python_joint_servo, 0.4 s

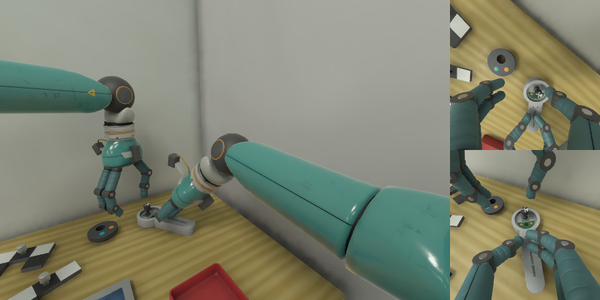R joints 60 -4 -26 48 48 -55 52, 572 175 824, 27 66 -70, 93 -37 1, 3, tips 0 -11 145, 12 9 146, -12 10 146. L joints 72 43 -59 58 -104 86 10, 578 262 850, -1 0 -100, 95 -30 -2, 65, tips 0 42 146, 12 -41 147, -12 -40 147. Torso joints 487. Base. Camera 200 7 1090, 95 8 -29, 9 -100 0
right.servo_j([1.044, -0.071, -0.453, 0.840, 0.840, -0.953, 0.916])
right.gripper.move(0.003)
right.move_thumb(0.000, -0.011, 0.145)
right.move_index(0.012, 0.009, 0.146)
right.move_middle(-0.012, 0.010, 0.146)
left.servo_j([1.254, 0.742, -1.038, 1.006, -1.808, 1.504, 0.174])
left.gripper.move(0.065)
left.move_thumb(0.000, 0.042, 0.146)
left.move_index(0.012, -0.041, 0.147)
left.move_middle(-0.012, -0.040, 0.147)
torso.move(0.487)
base.move(0.000, 0.000, 0.000)

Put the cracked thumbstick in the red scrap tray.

right.servo_j([1.051, -0.078, -0.449, 0.798, 0.850, -0.940, 0.893])
right.gripper.move(0.012)
right.move_index(0.012, 0.009, 0.147)
right.move_middle(-0.012, 0.028, 0.152)
left.servo_j([1.317, 0.619, -1.055, 0.822, -1.823, 1.480, 0.128])
left.gripper.move(0.066)
left.move_index(0.012, -0.042, 0.147)
torso.move(0.486)
